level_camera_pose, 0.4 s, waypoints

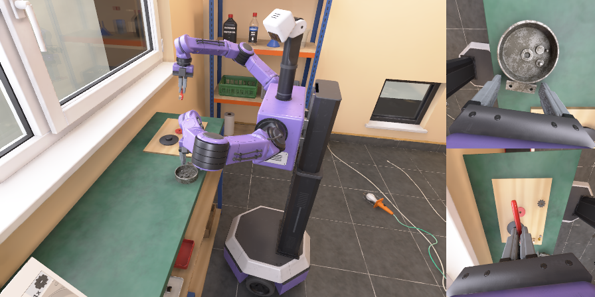R -190 474 1196, -10 99 -7, 99 11 1, 8. L -117 684 874, 0 100 0, -94 0 35, 80. Base. Camera 1528, 1 57 82, 100 -2 0
R452618549490599493599511501008 L471671469500600500406500535080 B500500500

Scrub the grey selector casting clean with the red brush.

R452618549490599493599511501000 L471671469500600500406500535047
